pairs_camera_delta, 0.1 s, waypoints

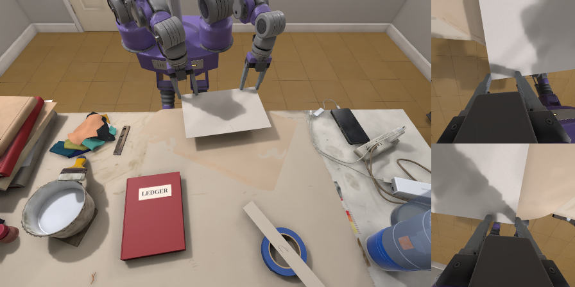R -107 -190 812, 10 54 84, -98 21 -1, 54. L 133 -225 840, -13 57 81, -97 8 -22, 54. Camera 629, 1 -56 -83

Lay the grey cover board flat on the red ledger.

R: position x=+1 y=+10 z=-8 rotation rx=+0.4 ry=+1.7 rz=-0.5 grip=-4 | L: position x=-16 y=+15 z=-11 rotation rx=-0.3 ry=-0.7 rz=+1.5 grip=-4
